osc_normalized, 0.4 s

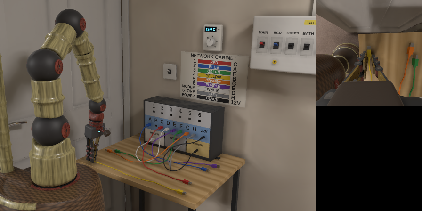R 398 151 25, 1 17 -98, 100 -7 -1, 13. Camera -710 -880 678, 83 49 -25, 51 -86 1

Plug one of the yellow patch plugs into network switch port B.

[0.038, -0.035, 0.192, -0.002, 0.001, -0.140, 1.00]
